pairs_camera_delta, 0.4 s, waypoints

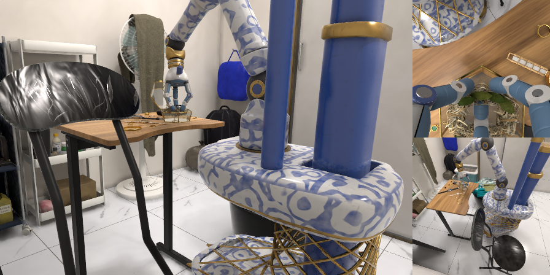R -106 -110 1132, 5 99 -10, -96 8 29, 21, tips 0 -18 146, 17 10 146, -15 9 147. Base. Camera 875, 2 -98 -21

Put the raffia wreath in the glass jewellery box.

position x=+0 y=+0 z=+0 grip=+8 thumb thumb_x=+0 thumb_y=-5 thumb_z=+0 index index_x=+4 index_y=+3 index_z=+0 middle middle_x=-5 middle_y=+3 middle_z=+0 | base forward=+0 left=+0 turn_left=+0.0
